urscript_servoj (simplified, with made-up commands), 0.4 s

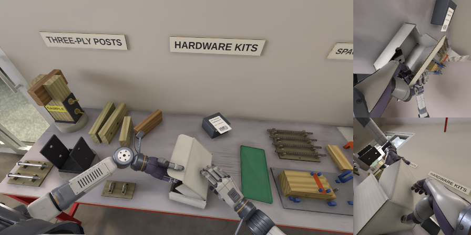R joints 8 36 -56 90 8 28 13, 434 -18 96, 51 65 -56, 24 52 82, 79, tips 15 0 124, 21 94 126, 4 94 125, -12 95 122, -28 95 107. L joints -3 40 -24 106 98 -51 80, 409 89 183, -2 -98 19, -36 18 91, 19, tips 16 -29 124, 21 -65 125, 4 -61 124, -13 -63 122, -28 -63 109. Torso joints 846. Base. Head 17 46. Camera 127 24 759, 67 21 -72, 30 -96 0
right: servoj([0.1397, 0.6280, -0.9743, 1.5756, 0.1375, 0.4846, 0.2277])
right: rq_move(45)
right: set_thumb([0.015, 0.000, 0.124])
right: set_index([0.021, 0.094, 0.126])
right: set_middle([0.004, 0.094, 0.125])
right: set_ring([-0.012, 0.095, 0.122])
right: set_little([-0.028, 0.095, 0.107])
left: servoj([-0.0506, 0.6969, -0.4104, 1.8438, 1.7149, -0.8891, 1.4024])
left: rq_move(204)
left: set_thumb([0.016, -0.029, 0.124])
left: set_index([0.021, -0.065, 0.125])
left: set_middle([0.004, -0.061, 0.124])
left: set_ring([-0.013, -0.063, 0.122])
left: set_little([-0.028, -0.063, 0.109])
set_torso([0.846])
set_base([0.000, 0.000, 0.0000])
set_head([0.2996, 0.7995])

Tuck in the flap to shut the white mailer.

right: servoj([-0.0391, 0.5388, -0.7989, 1.6420, 0.1740, 0.3905, 0.0676])
right: set_index([0.021, 0.093, 0.126])
right: set_ring([-0.012, 0.094, 0.122])
right: set_little([-0.028, 0.096, 0.106])
left: servoj([0.1226, 0.8148, -0.5270, 1.9569, 1.4585, -1.0105, 1.7664])
left: rq_move(202)
left: set_thumb([0.015, -0.029, 0.124])
left: set_index([0.021, -0.064, 0.126])
left: set_middle([0.004, -0.063, 0.125])
left: set_ring([-0.013, -0.064, 0.122])
left: set_little([-0.028, -0.067, 0.109])
set_base([0.000, 0.000, 0.0001])
